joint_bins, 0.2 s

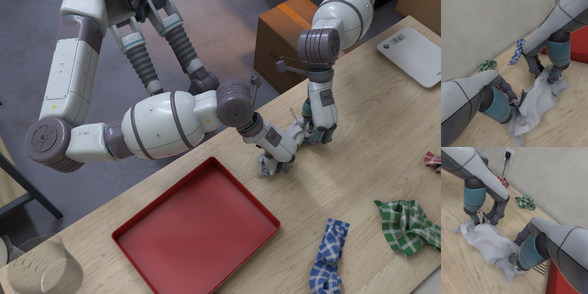R joints 108 43 -65 112 61 -76 44, 757 -67 881, -5 8 -100, 93 38 -2, 0, tips 24 50 153, 30 69 155, 5 62 154. L joints 112 43 -70 115 57 -79 58, 751 62 881, -3 -9 -100, -98 21 1, 0, tips 22 -52 152, 30 -75 154, 6 -66 154. Torso joints 279. Base. Camera 1069 -467 1790, -41 29 -87, 58 82 0

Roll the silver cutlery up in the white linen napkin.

129 127 129 128 129 127 128 0 128 125 129 128 129 128 128 128 128 129 128 129 128 129 127 128 0 128 128 128 128 128 128 128 127 129 128 128 128 128
